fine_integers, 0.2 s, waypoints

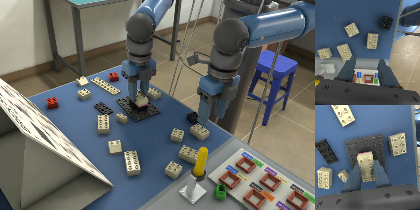R 316 -75 49, 0 0 -100, -99 17 0, 31. L 273 173 99, 0 0 -100, -99 15 0, 52. Base. Camera 786 457 539, -58 -55 -59, -72 69 7
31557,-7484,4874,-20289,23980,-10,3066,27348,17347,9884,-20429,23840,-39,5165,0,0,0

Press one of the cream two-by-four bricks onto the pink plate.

31781,-7493,4852,-20292,23954,-5,23,27498,17367,9848,-20440,23852,-24,5165,22,20,3
